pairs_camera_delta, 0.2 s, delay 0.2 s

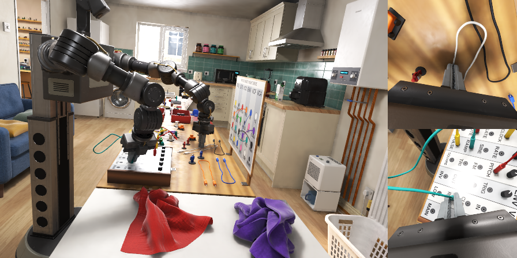R -225 108 964, -39 67 63, 82 -6 57, 9. L 39 86 1387, -10 97 23, 73 23 -64, 3. Base. Camera 1215, 10 -97 -23

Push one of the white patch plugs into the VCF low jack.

R: position x=+0 y=-1 z=+0 rotation rx=+0.1 ry=+0.0 rz=+0.1 grip=+15 | L: position x=+0 y=+0 z=+0 rotation rx=-0.1 ry=+0.0 rz=+0.0 grip=-3
